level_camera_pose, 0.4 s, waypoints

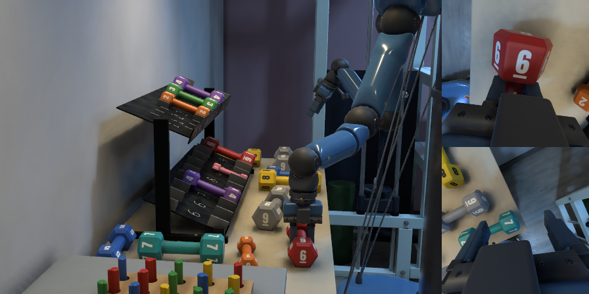R 400 373 2512, -44 88 20, 40 0 91, 94. L 206 561 1410, -1 100 -6, -100 0 9, 31. Base. Camera 587, 0 21 98, 100 0 0
R600593878456588520540500591094 L551640603499600494400500509031 B500500500

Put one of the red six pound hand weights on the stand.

L551634604498598479400500509001
